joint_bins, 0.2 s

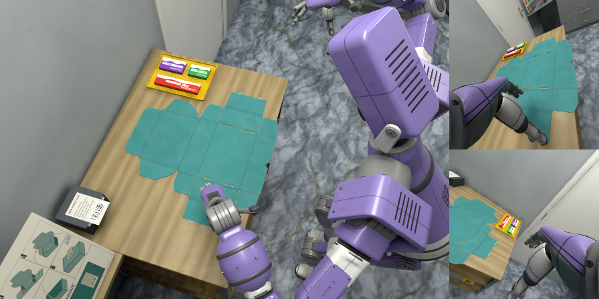R joints 42 94 28 126 96 -92 37, 375 -337 1188, 0 0 -100, 100 0 0, 96, tips 15 -12 123, 21 106 124, 4 106 125, -13 107 122. L joints 55 66 -22 122 80 -74 -6, 441 241 958, -4 4 -100, -69 72 5, 96, tips 29 5 125, 22 -109 123, 4 -109 125, -13 -108 121. Torso joints 421. Base. Camera 266 554 1994, 20 -43 -88, -92 -40 -2

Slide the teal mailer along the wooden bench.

128 128 128 128 128 128 128 255 128 128 128 128 128 128 128 128 128 128 128 128 128 128 128 128 128 128 128 148 148 80 104 130 111 114 128 106 118 126 113 119 128 128 128 128
